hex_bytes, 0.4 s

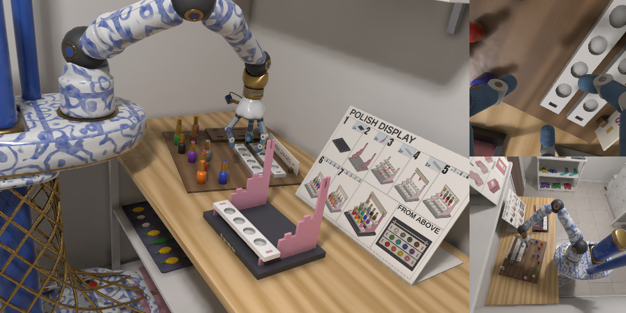R 86 523 1220, -2 100 0, 94 2 33, 74, tips 0 -45 147, 39 22 147, -38 22 146. Base. Camera 626, 4 42 90, 100 -10 0

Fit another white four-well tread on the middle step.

A80A0195C7EF8058267B4800800800800800800800800800800800800
